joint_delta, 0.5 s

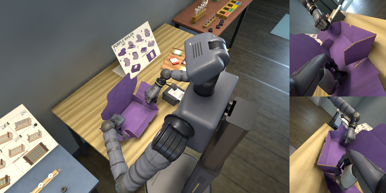R joints -5 41 -17 119 66 -64 -49, 370 -165 75, 9 10 -99, 28 95 12, 0, tips 18 36 107, 19 52 109, 7 43 74, -10 40 66, -22 39 59. L joints 18 29 -39 99 60 -60 -64, 463 77 35, 27 -5 -96, 2 100 -5, 0, tips 16 -36 106, 20 -50 107, 6 -46 62, -10 -43 56, -22 -42 51. Torso joints 787. Base. Camera -32 545 1161, 34 -53 -78, -85 -53 0

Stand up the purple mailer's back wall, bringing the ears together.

R562476473430522471493500t502518487i504483486m500500496r500500495l501501496 L501498499489507500494500t504483492i504516483m500501501r500500500l500500500 B500500500
